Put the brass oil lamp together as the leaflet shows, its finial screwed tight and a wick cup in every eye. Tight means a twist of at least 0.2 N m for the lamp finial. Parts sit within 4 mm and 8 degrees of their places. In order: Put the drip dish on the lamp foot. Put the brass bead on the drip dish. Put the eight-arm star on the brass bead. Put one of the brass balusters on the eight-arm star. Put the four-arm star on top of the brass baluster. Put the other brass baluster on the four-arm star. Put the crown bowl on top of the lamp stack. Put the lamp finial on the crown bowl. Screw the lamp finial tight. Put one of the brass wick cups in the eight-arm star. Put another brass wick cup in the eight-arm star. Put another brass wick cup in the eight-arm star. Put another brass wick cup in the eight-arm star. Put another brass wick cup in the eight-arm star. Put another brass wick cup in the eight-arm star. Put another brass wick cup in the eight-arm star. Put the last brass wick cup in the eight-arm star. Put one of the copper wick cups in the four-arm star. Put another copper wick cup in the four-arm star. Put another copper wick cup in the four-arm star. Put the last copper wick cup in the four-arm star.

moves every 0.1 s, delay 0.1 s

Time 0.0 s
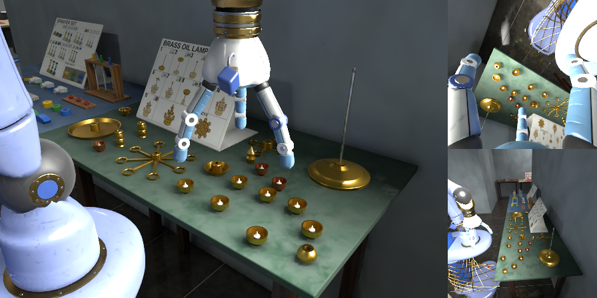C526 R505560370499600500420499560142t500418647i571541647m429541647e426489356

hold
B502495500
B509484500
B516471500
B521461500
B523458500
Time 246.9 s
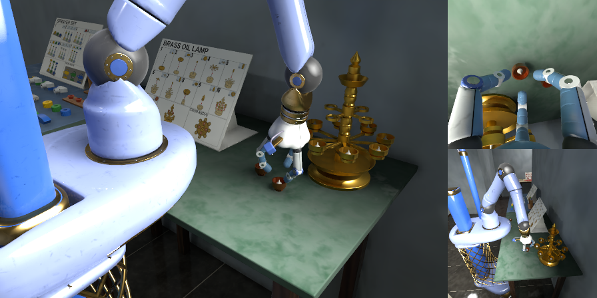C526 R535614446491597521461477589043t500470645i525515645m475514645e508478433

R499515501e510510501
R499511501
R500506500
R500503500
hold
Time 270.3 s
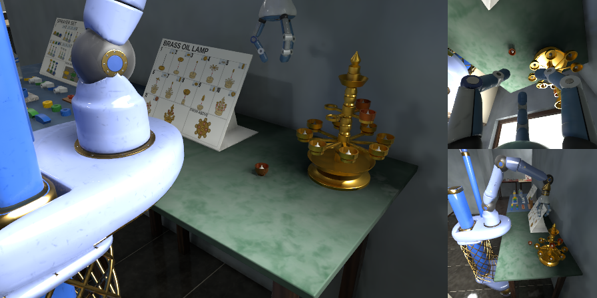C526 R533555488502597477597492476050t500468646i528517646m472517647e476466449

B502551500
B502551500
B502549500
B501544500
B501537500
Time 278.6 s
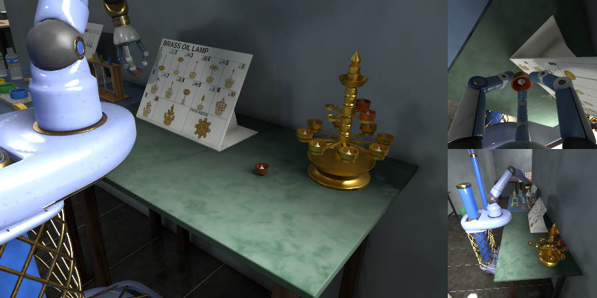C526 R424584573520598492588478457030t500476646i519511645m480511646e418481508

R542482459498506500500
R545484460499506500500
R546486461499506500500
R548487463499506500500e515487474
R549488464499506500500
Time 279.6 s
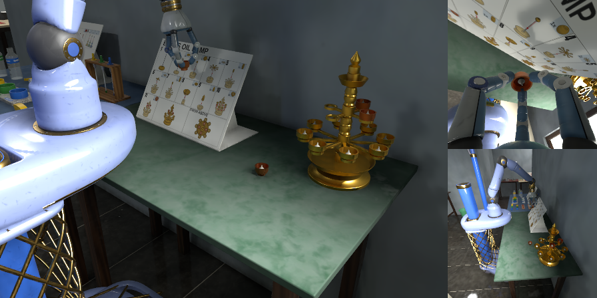C526 R472569533517598487577478440030t500476646i518511645m480511646e431464479

R552492468499506500500
R552493469500506499500
R551494470500506499500
R552494470499506499500
R553494470499506499500
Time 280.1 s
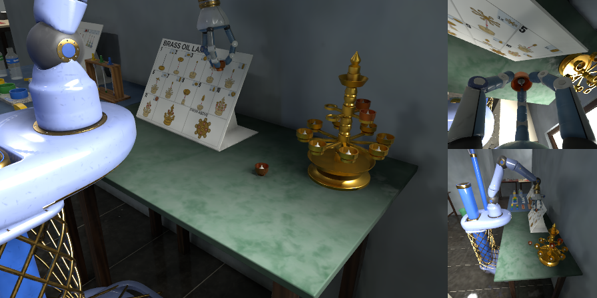C526 R500565516515598485570478432030t500476646i518511645m480511646e439465476

R552495471500506499500
R552495471500506499500
R553496472500506499500e531515497
R553498472500506499500
R553499471500505499500t500516493i486491494
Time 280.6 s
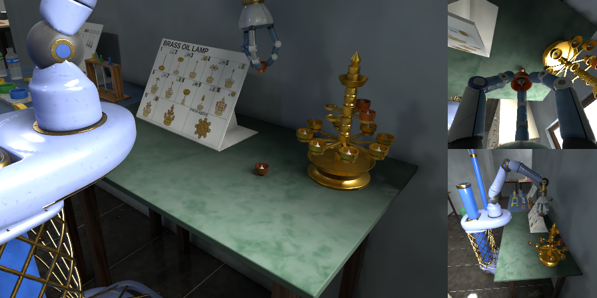C526 R528562501514598483561478424030t500476646i518510645m480511646e453471475

R553500472500504499500
R553503472500503499500
R551506473500503499500
R545511475
R537515478
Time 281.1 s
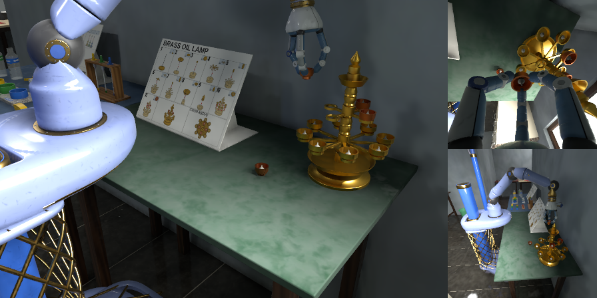C526 R557563485512598482555478419030t500476646i518510646m480511646e473486473

R525519482499500499500
R514520487
R507516492
R504510496
R501505498
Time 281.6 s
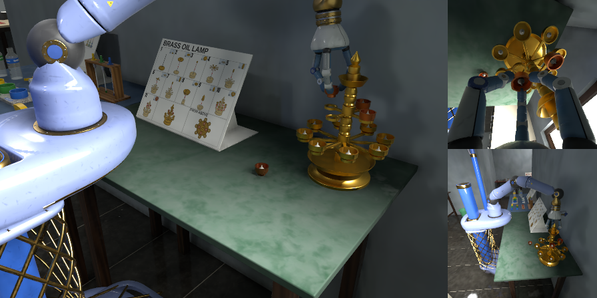C526 R569572476512597481554477419030t500476646i518510646m480511646e483498471

hold
hold
hold
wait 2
R500499501
hold
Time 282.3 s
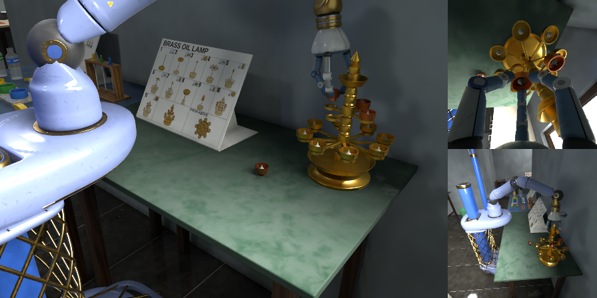C526 R569574476512597481554477419030t500476646i518510646m480511646e483498471

hold
hold
R500501500
R500503500
R500507500
R499510499
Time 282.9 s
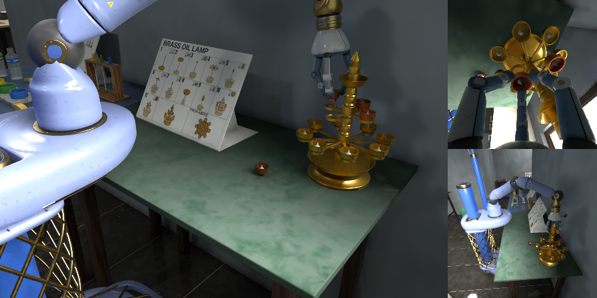C526 R569575476512597481554477419030t500476646i518510646m480511646e483498471

R499510500
R500509500t499516492i487490492
R500507500
R500505500
R500502500
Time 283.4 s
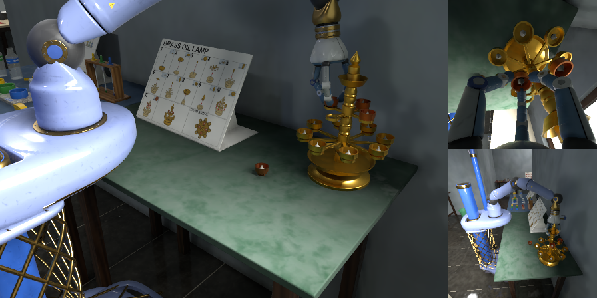C526 R569580476512597481554477419029t500476646i518510646m480511646e484499471

hold
Rt499515493i487491493
hold
Rt499512495i490493495m512490493
Rt500504499i497498499m504497499
Rt500499500i501500500m499500500
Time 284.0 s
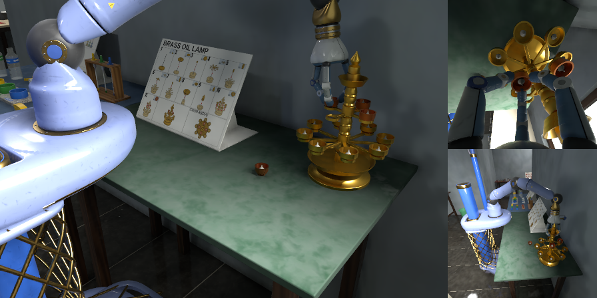C526 R569580476512597481554477419030t500476645i519510646m480511646e484499471

Rt500499500i501500500m499500500
Rt500498500i501500500m499500500
R500501500t500498500i502501500m499501500
Rt500494500i507504500m494503500
Rt500493500i508504500m493504499
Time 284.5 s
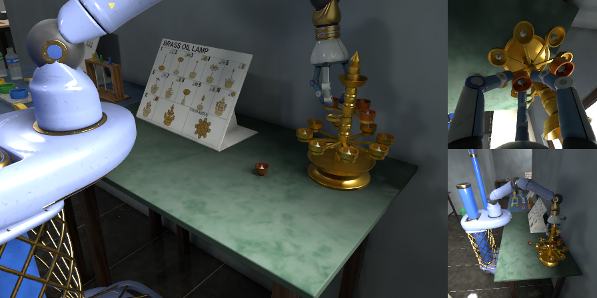C526 R569580476512597481554477419036t500473646i521512646m477513647e484500471

Rt500495501m494503500
Ri503502500m497502500
R500499500
R499494501
R497488502
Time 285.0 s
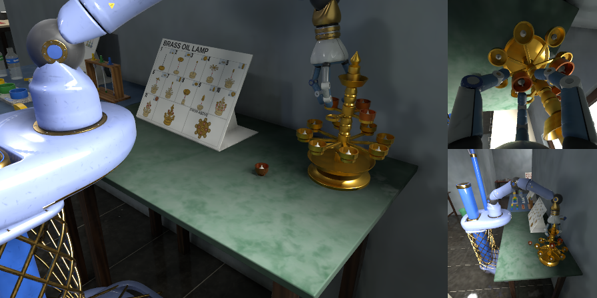C526 R569580476512597481554477419050t500467647i528516646m471516646e484500471

R493482505
R488479508
R475485511500502500500
R463495512500503500500
R453509506500504500500e471467500
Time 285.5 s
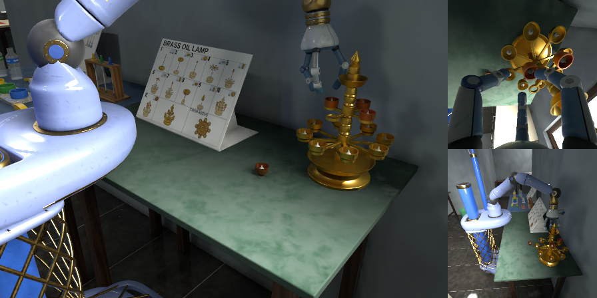C526 R561572480513597481553477418050t500467647i528516646m471516646e478492473

R450520498501505501500e473471497
R453529488501506501500e479478497
R458535480500506501500
R464540476500505501500
R469543475500505501500
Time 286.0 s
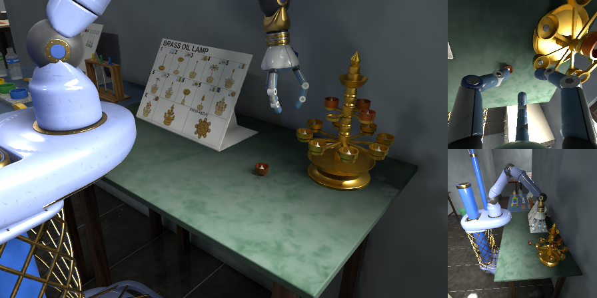C526 R537586475511597480545477414050t500467647i528516646m471516646e465478472

R474542479500505501500
R480539485500504500500
R486533492500503500500
R491527496
R495519498
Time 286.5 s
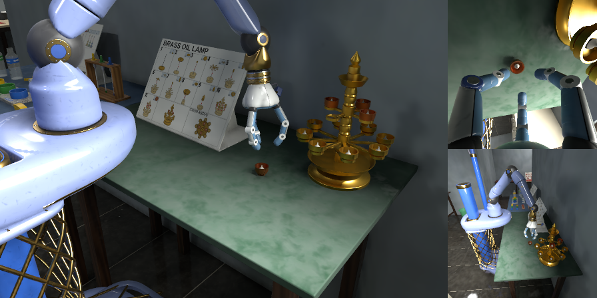C526 R525606467509597479538477410050t500467647i528516646m471516646e468481474

R498512499
hold
R500501500
hold
hold
R501503499
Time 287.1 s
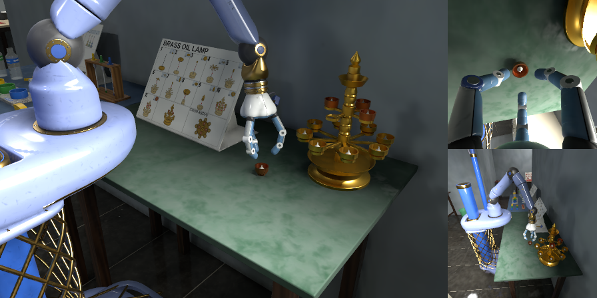C526 R524611466509597479538477410050t500467647i528516646m471516646e471484475

R501508499
R501514499
R501518498
R500519498
R500516499
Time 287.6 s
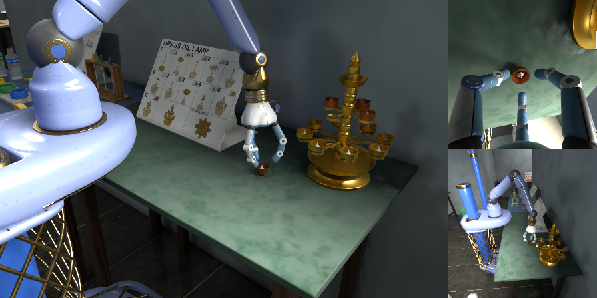C526 R525617465509597479538477410050t500467647i528516646m471516646e474488476

R500510499
R500506499
R500503500
hold
hold
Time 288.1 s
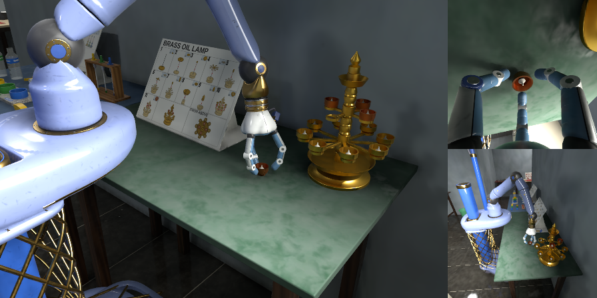C526 R525622465509597479538477410050t500467647i528516646m471516646e476491477

hold
Rt500505500i497498500m504498500
hold
Rt500505500i497498500m504498500
Rt500505500i497498500m504498500
Rt500505500i497498500m504498500
Rt500505500i497498500m504498500
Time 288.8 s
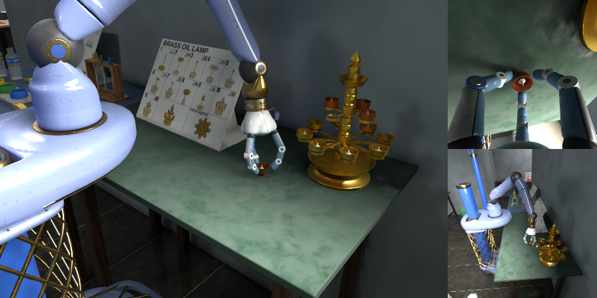C526 R525622465509597479538477410040t500473647i525514646m475514646e476491477

Rt500505500i496498500m504498500
Rt500503500m504498500
Rt500503499m503498499
Rt500508496i491495496m510494495
Rt500514493i484491492m517490491
Rt500515493i481489490m519489490
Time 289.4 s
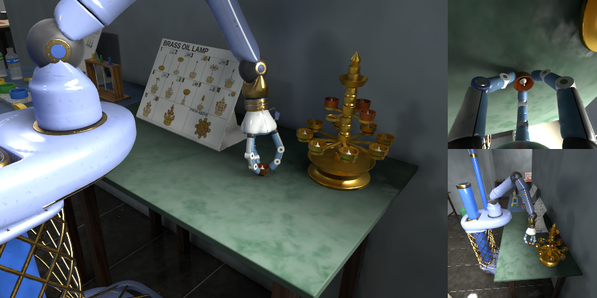C526 R525621465509597479538477410032t500478647i522512647m479512647e476491477

R500497500t500513494
R500492500i482490491
R501483499500499500500
R502473498500496500500i482491491
R506463496500487500500e485476480
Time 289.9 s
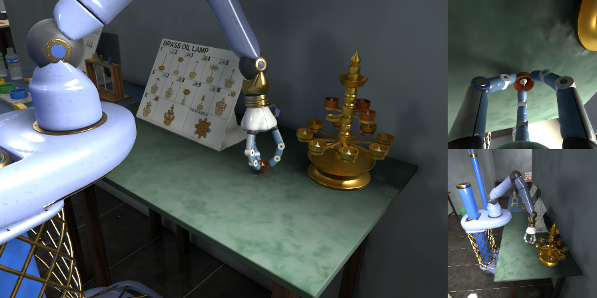C526 R525618465509597479539477411029t500480646i521511646m480511646e474489476

R511455492499474500500e483472470
R515452488499464501500
R517452486499458501500
R519454485500455501500i482491491m519491491
R521455485500454501500
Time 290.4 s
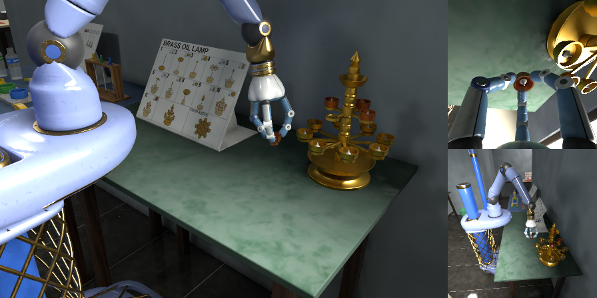C526 R531595461518597486578477441029t500480646i521512646m480511646e465474460

R524456485500455500500
R528458487500455500500
R533463489500456501500
R538470492500458501500
R540481497500465500500
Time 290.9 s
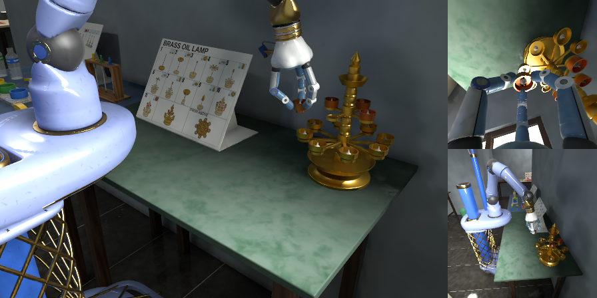C526 R546572455522597504596478519029t500480646i521512646m480511646e462472440

R537494502500477500500t500512495i481491491m519492491
R530506506500487500500
R521514508
R513516507
R507513505500500499500
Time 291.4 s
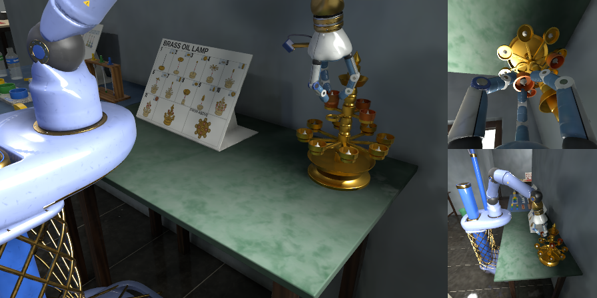C526 R563570456518598512581478554029t500480646i521512646m480512646e475484435

R504507503e504505497
R501503501e501502497
hold
hold
hold
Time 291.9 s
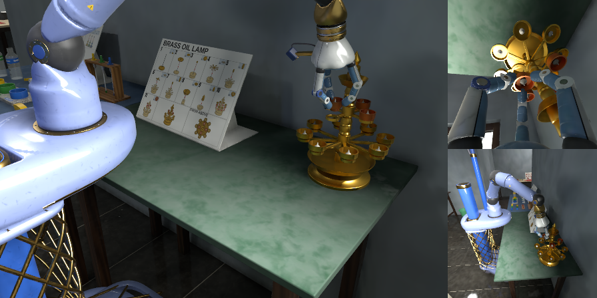C526 R565573457519597512581478554029t500480646i521512646m480512646e477487435

R499501499
R498503498
R498506498m520493491
R498509498
R499510499
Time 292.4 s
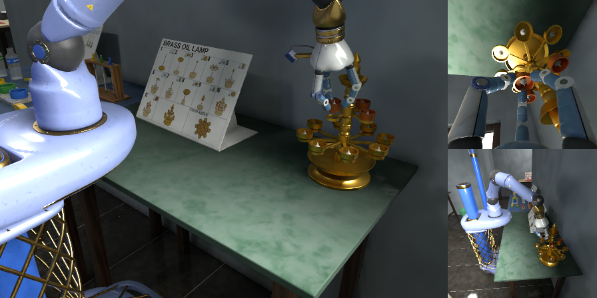C526 R564575457519597512581478554029t500480646i521512646m480512646e477487434

R499510500
R500508500
R500505500i480492490
hold
hold
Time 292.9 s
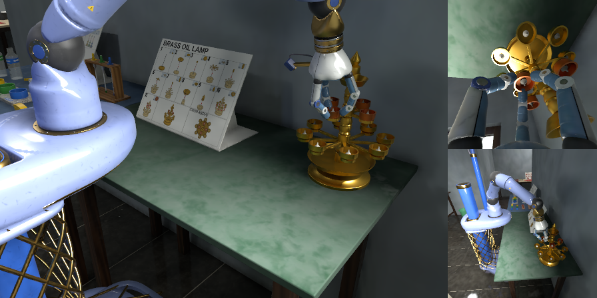C526 R564579456519597512581478554029t500481646i521512646m480513646e478488434

hold
Rt500505498i490496496m510495496
Rt500499500i500499500m501500500
Ri501500500m499500500
Rt500498500i501500500m499501500
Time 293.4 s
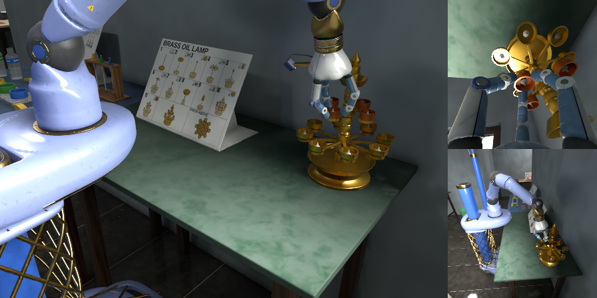C526 R564579456519597512581478554032t500480646i522513646m479513647e478488434

R500501500t500498500i501501500m499501500
Rt500497500i502501500m498501500
Rt500489501i507504500m493503500
hold
Ri504502500m496502500
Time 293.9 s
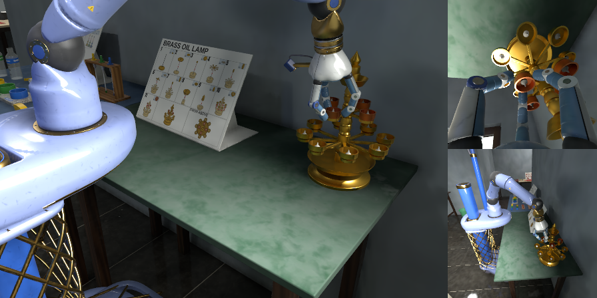C526 R564580456519597512581478554043t500472646i527515646m474516647e478488434

Ri501500500
R500497500t500499500i499500500
R499492499
R495485497
R490477495
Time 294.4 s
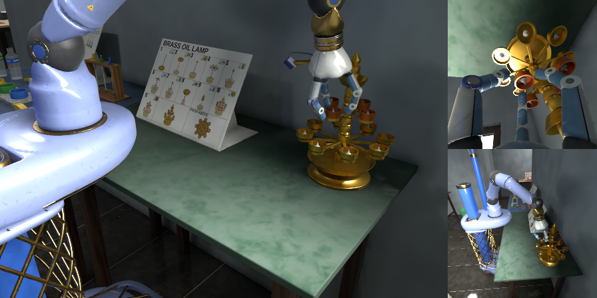C526 R563577456519597512581478554050t500467647i529517646m472517647e478487434

R481474490
R468477484
R461484481
R459491483
R463497486
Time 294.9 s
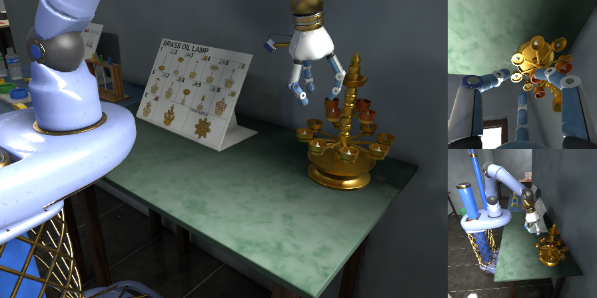C526 R549567449520597512581477554050t500467647i528517646m472517647e465475431

R469499488
R478500491
R486500494
R493500497
R497500499
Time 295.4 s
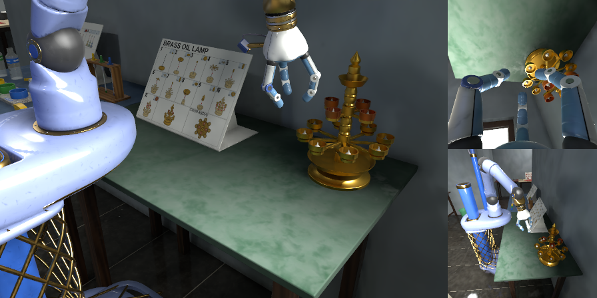C526 R536566444519597512581477554050t500467647i528517646m472517647e453468430

hold
R500500500
hold
hold
hold
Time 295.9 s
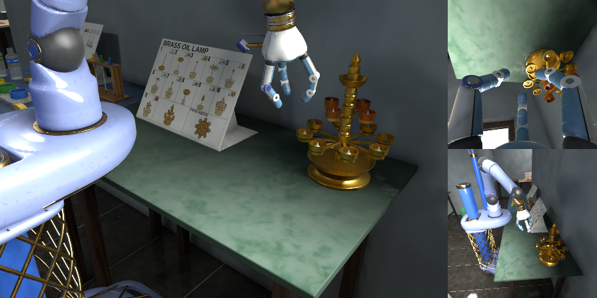C526 R536566444519597512581478554050t500467647i528517646m472517647e452468430

hold
hold
hold
hold
hold
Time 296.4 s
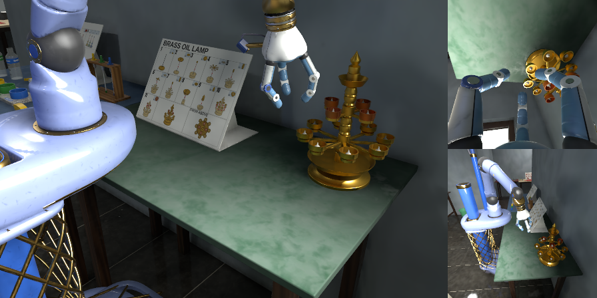C526 R536566444519597512581478554050t500467647i528517646m472517647e452468430

done
